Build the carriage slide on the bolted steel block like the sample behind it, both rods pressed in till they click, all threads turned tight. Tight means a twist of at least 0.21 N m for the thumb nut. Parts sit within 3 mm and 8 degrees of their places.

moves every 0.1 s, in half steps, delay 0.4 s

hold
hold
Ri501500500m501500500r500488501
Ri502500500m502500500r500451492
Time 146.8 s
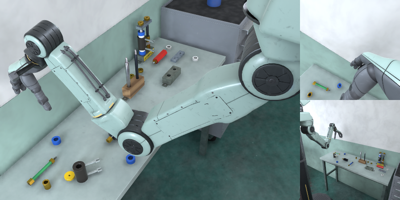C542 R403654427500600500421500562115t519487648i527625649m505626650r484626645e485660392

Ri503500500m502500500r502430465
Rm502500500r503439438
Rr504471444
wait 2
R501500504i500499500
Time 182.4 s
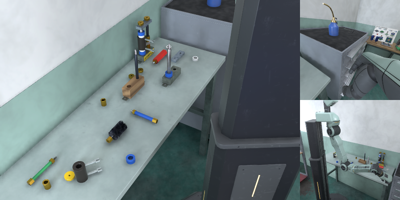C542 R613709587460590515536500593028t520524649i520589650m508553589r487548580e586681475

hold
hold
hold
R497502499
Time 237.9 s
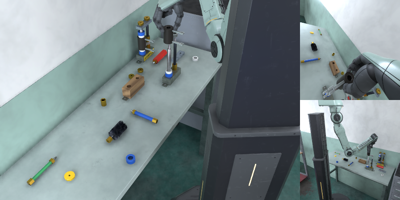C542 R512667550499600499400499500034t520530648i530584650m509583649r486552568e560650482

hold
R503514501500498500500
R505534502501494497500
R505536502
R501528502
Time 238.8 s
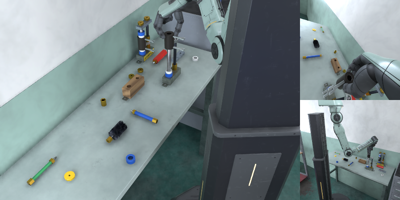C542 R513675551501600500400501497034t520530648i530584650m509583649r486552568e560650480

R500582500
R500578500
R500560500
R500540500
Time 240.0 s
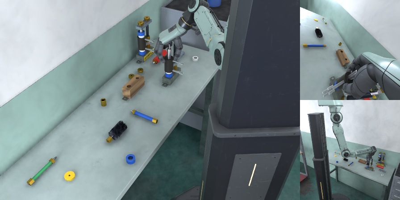C542 R513705551500600500400500497034t521530648i530583650m509582649r486552568e561652473

Rt500500499i499501500m500501500
Rt500498500i500503500m500503500
Rt500493500i500507500m500507500r500499503
Rt499490501i500508500m500509501r500499506
Rt499493500i500505500m500506501r500499506
Rr500499507
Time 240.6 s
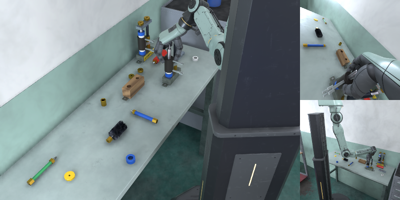C542 R513706551500600500400500497039t521527648i530586650m509584649r486552568e561652473

Rr501499505
R500496500r501498505
R500476500
R500452500
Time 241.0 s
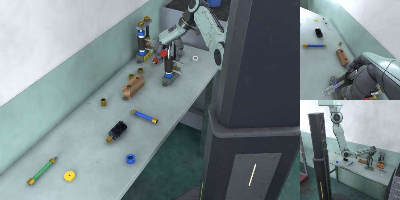C542 R513706551500600500400500497055t520519649i530593650m509593650r486550574e561652473

R500428500
R500412500
R498414501
R496422500t500502501i501498500m500498500
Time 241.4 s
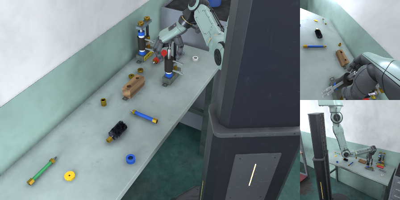C542 R513704551500600500400500497056t520519648i530593650m509593650r487548579e561652473

R479440491498502501500t500505501i501495500m500495500
R460460481498504501500t500505500m500495500
R441486470498504501500t500505500i500495500m500495500
R427508462500506500500t500501500i500499500m500499500
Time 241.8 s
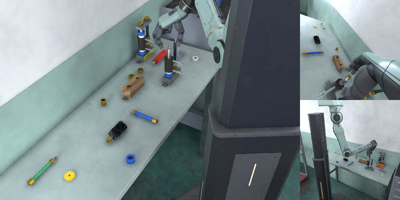C542 R513684551500600501400500497056t520519648i530593650m509593650r487548579e561652476

R419526459500506500500t500508499i499496499m500496499r500500499
R417534458500506500500t500501500i500498500m500499500r500500501
R417540458501508502500t500503500m500498500r499500500
R417546460501508502500t501512497i500494499m499494498r500501498
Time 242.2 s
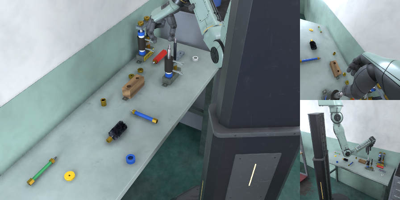C542 R505677547500600500400500499045t520523649i531588650m509588650r487548579e559651476

R417548460501506502500t499500500i500499500m499500500r500501500
R419550459501506502500t499497500i500501500m500502500r500500501
R422552460501508502500
R422554462501508502500
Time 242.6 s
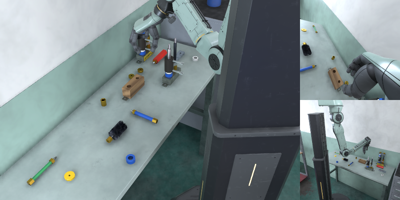C542 R485685537501600500400501505039t520527649i531585650m508585650r486548580e556652470

R422554462501506502500
R422556462500506504500
R422558462501508504500
R428560464501508502500
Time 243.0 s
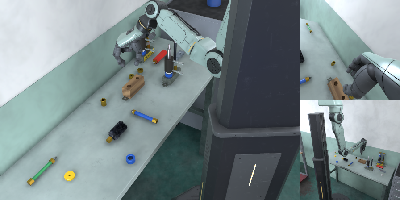C542 R467696528502600500401502511039t519527648i531585650m508586649r486548580e554653467

R435558468501506502500
R444552473501504502500
R460544479501504502500
R474530489
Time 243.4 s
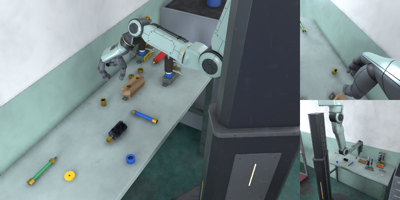C542 R450708519501600500401501516040t519527648i531585650m508586649r486548580e548652466

R490518496501502502500
R497504499
hold
hold
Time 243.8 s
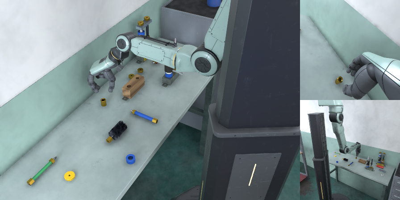C542 R439719514501600500402501519040t519527648i531585650m508586649r486548580e542650467

hold
R498516494
R498530490
R497536488
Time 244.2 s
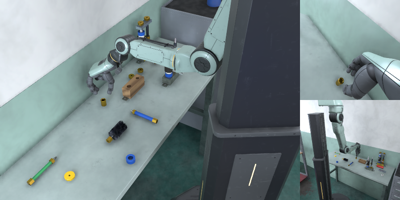C542 R438720514500600500402500520040t519527648i531585650m508586649r486548580e541650468

R497534488501500502500t500501500i500499500m500499500
R499530492t500504500i500496500m500496500
R501522497
R500510500t500504500i500496500m500496500
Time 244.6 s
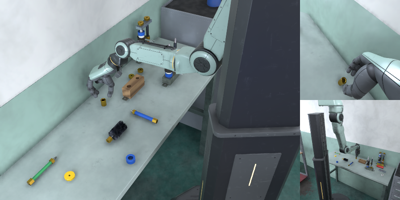C542 R438725512501600500402501520040t519527648i531585650m508586649r486548580e541650467

Rt500503500i500496500m500496500
R500500500t500503500
Rt500501500i500499500m500499500
Rt501511498i499495499m500495499r500500498
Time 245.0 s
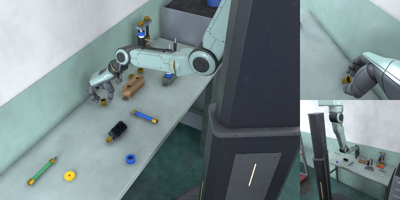C542 R438730511500600500402500520033t519530648i531582650m508582649r486548580e540650467

Rt500501500i500497500m500498500r501500500
R500502500t500502501i500496501m500496501r501500500
Rt500495501i500502501m500497501r500500501
Ri500502500m500496500
Rt500498500m500494500
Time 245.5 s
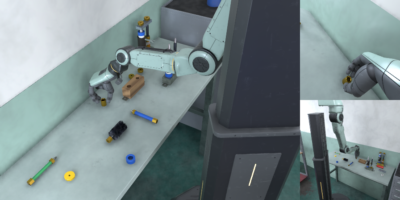C542 R438731511500600500402500520025t520534648i531578650m508579649r486548580e540650467

Rm500495500
Rm500495500
Rt500502500i500499500m500499500
Rt500506499i500497500m500498499r500500499
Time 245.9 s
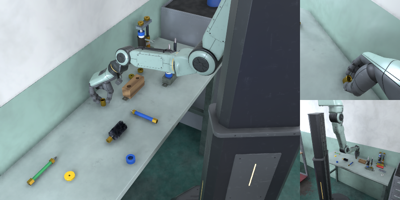C542 R437731511500600500402500520023t520534649i531577650m508574650r487548580e539650468

Rt500507498i500497499r500500496
Ri500497499m500496498
Rt500505499r500500496
Rr500500497
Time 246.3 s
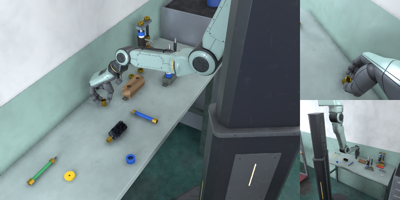C542 R437731511500600500402500520022t520533649i531578650m508569650r487548580e539650468

Rm499495498r500500497
Rt499505499r500500497
R503488501t499506499i500499500r500501497
R503464503r500501497
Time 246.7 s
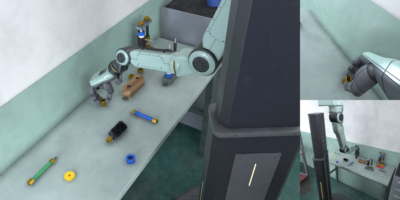C542 R438731511500600500402500520017t520536648i531574649m509570650r487549576e539650468

R515444511r500501497
R537434522t499507499i499499500m500494498r500501498
R556434534t499508498i499498499r500501498
R566434541t499510497i499497499m500493497r500502498
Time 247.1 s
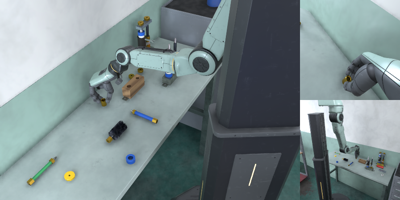C542 R438730511500600500402500520017t520536648i531574649m508570650r487549572e540650467

R572436545t499511497m500492496
R575438548i500497499
R575440548
R577442547
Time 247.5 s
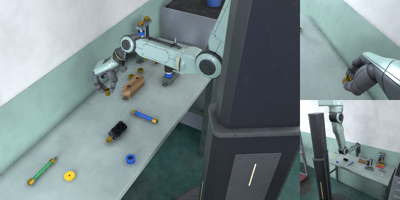C542 R445716515499600501402499520016t520536649i530573649m508570650r487550569e546652465

R577442549
R576442550
R578444551499502498500
R578446551
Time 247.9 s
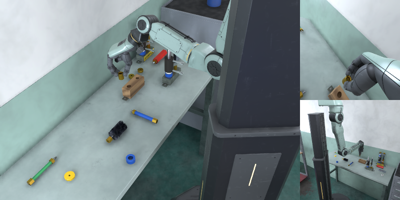C542 R461703525499600500402499520015t520537648i530573649m508569650r487552567e553653464

R578448551
R581448552
R582450554
R582454554
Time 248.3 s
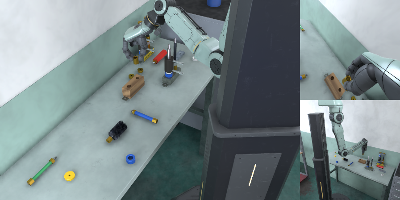C542 R478690536499600500402499520015t520537649i530573649m509569650r487552567e557653466

R582458554
R584464555
R578478551
R566500543
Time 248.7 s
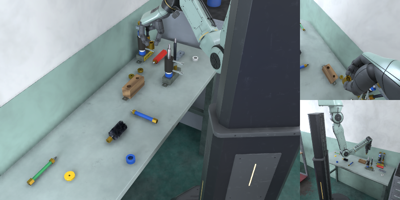C542 R495679547499600500402499521015t520537649i530573649m509569650r487552567e558652471

R547518531
R524530516
R509526505
R503512501
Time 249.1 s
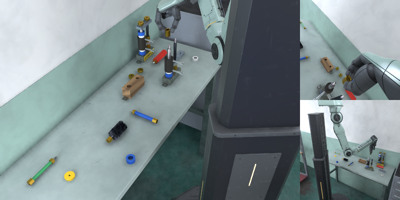C542 R513671558499600500402499520015t520537649i530573649m509569650r487552567e560650480

hold
R500500500
hold
hold
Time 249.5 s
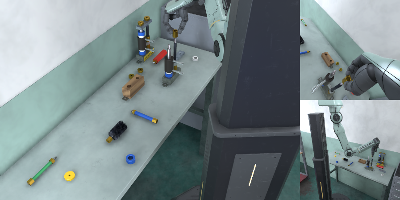C542 R520676563499600500402499520015t520537649i530573649m509569650r487552567e562650482

hold
R500520500
R502538499
R502540499499500498500
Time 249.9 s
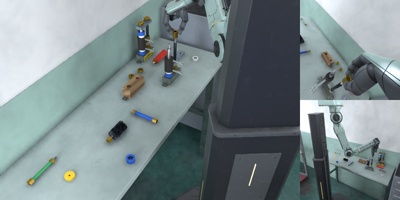C542 R520677563500600500402500521015t520537649i530573649m509569650r487552567e562650482

R500532500
R500534500
R500540500t498511497i500498500
R500556500
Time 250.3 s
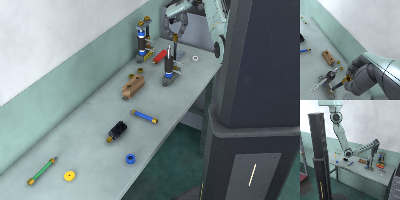C542 R520682563500600500402500521015t520537649i530573649m509569650r487552567e562650481

R500572500
R499578498
R499574498
R500558500
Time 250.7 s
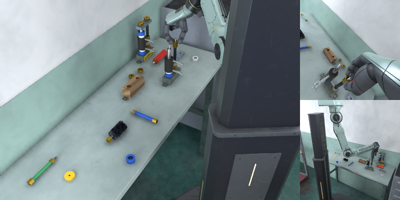C542 R520691563501600500402501521015t520537648i531573649m509569650r487552567e562651479

R500538500
R499518498
R501506497
hold
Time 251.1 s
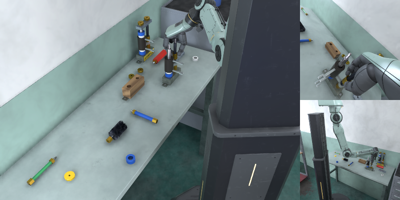C542 R520707563501600499402501520015t519537648i531572649m509570650r487552567e563651477

hold
Rt500508498m499493498
Rt500503499i500499500m500498499
Rt500499500i500501500m500501500
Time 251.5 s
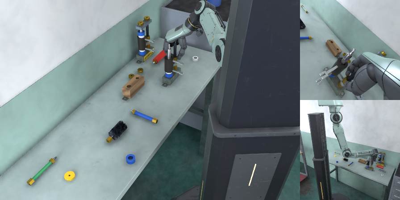C542 R520711563500600500402500521015t519537648i531572649m509570650r487552567e563651477

hold
Rt500499500i500502500m500501500
Rm500501500
Rt500497500i500503500m500503500
Rt500494500i500507500m500509499r500499503
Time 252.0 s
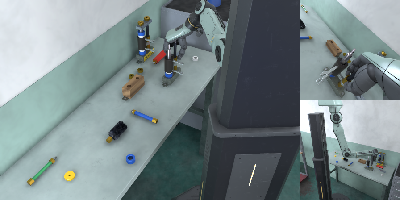C542 R520711563500600500402500521018t519535649i531573649m508571650r487552567e563651476

Rt500493500i500508500m500513499r500499506
Rt501496500i500506501m500509500r500499506
Rt501499500m500503500r500499507
Rr500499506
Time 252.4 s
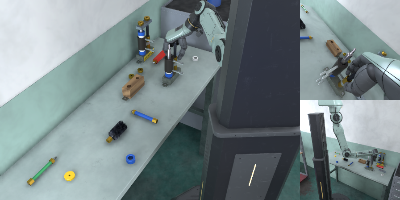C542 R520711563500600500402500521020t519534649i531575649m508573650r487552567e563651476

R498496501t500501500r500498505
R498476501
R501450502
R500426500r500500501
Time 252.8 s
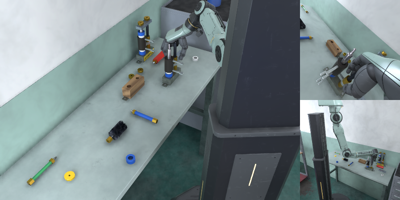C542 R520711563500600500402501521036t519528649i531583650m508584650r487550575e563651476

R500412500
R500408500
R501414502t500498500i500502500m500502500
R504432505498502501500t500495500i500505500m500505500
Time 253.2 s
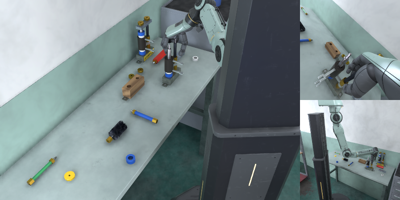C542 R520703563500600500402500521035t519529649i531583650m508583650r487548579e563651476

R509452512498504501500
R523480525500506500500
R538504541500510500500
R549530554500514500500
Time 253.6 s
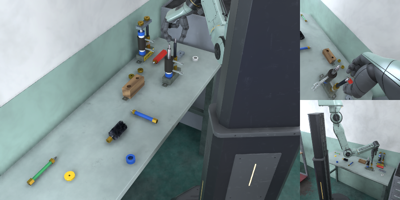C542 R520684563500600501402500521036t519528649i531584650m508584650r487549580e562651479

R553550558500516500500
R554562560500516500500
R551568557500516500500
R549572554502518499500
